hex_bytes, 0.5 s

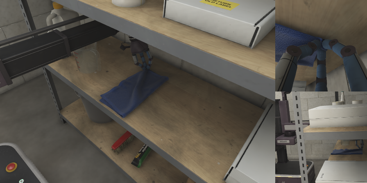R 44 623 880, 32 94 -13, 77 -17 62, 5, tips 0 -10 148, 10 5 148, -10 7 148. Camera 1176, 1 67 74, 100 -1 0

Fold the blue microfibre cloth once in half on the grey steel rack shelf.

7F77FA80B80881B801FFF80081C7E87E17F37E18207EC7E4
